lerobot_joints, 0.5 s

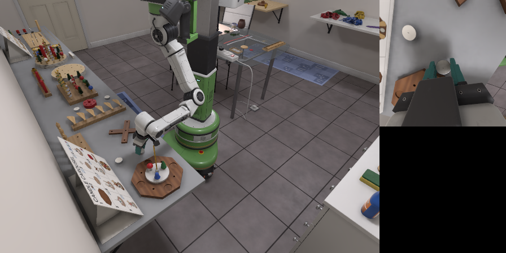R joints -91 34 92 99 -49 -92 71, 692 85 819, 5 -26 -97, -98 -20 0, 36. Torso joints 516. Base. Camera 1267 751 1718, -64 -39 -66, -53 85 1
{"j1.pos": -90.7, "j2.pos": 34.5, "j3.pos": 92.3, "j4.pos": 99.2, "j5.pos": -48.6, "j6.pos": -92.1, "j7.pos": 70.8, "grip.pos": 38, "t1.pos": 516.1, "forward.pos": 0.0, "left.pos": 0.0, "turn_left.pos": 0.0}

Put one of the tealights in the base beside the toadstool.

{"j1.pos": -89.0, "j2.pos": 36.1, "j3.pos": 83.8, "j4.pos": 92.6, "j5.pos": -49.7, "j6.pos": -90.2, "j7.pos": 67.6, "grip.pos": 0, "t1.pos": 516.1, "forward.pos": 0.0, "left.pos": -0.1, "turn_left.pos": 0.0}
